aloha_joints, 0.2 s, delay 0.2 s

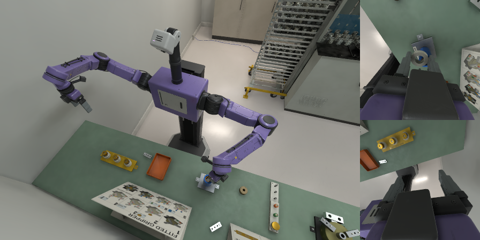R joints 156 56 51 86 -1 -145 81, 451 -374 390, 0 0 -100, 0 -100 0, 94. L joints 110 91 76 119 -48 -118 135, 403 407 132, 0 1 -100, 92 -38 -1, 45. Torso joints 749. Base. Camera 685 401 1021, -49 -32 -81, -46 88 -7
[1.919, 1.584, 1.332, 2.071, -0.832, -2.061, 2.361, 0.47, 2.722, 0.979, 0.887, 1.502, -0.015, -2.530, 1.421, 1.00, 0.749, 0.000, 0.000, 0.000]

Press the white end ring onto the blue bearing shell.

[1.910, 1.490, 1.310, 2.090, -0.855, -1.983, 2.410, 0.37, 2.724, 0.978, 0.887, 1.503, -0.014, -2.531, 1.423, 1.00, 0.749, 0.000, 0.000, 0.000]
